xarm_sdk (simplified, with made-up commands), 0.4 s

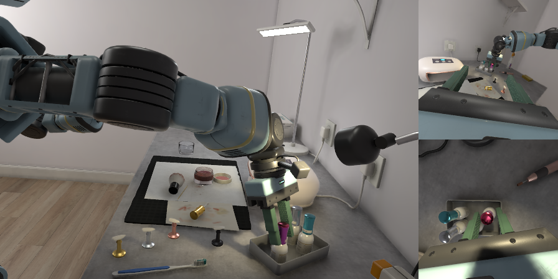R 451 -658 67, -1 -37 -93, -100 4 0, 36. L 483 -227 204, 8 -100 1, -100 -8 2, 85. Camera -94 -929 433, 72 63 -29, 68 -73 7
right.set_servo_cartesian([451.4, -658.4, 66.7, -179.9, -21.7, -92.1])
right.set_gripper_position(275)
left.set_servo_cartesian([482.9, -226.5, 203.9, 56.8, -88.7, 37.9])
left.set_gripper_position(657)

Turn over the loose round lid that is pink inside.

right.set_servo_cartesian([455.9, -650.4, 119.9, -180.2, -21.1, -89.9])
right.set_gripper_position(298)
left.set_servo_cartesian([482.7, -226.4, 203.6, 56.8, -88.7, 37.9])
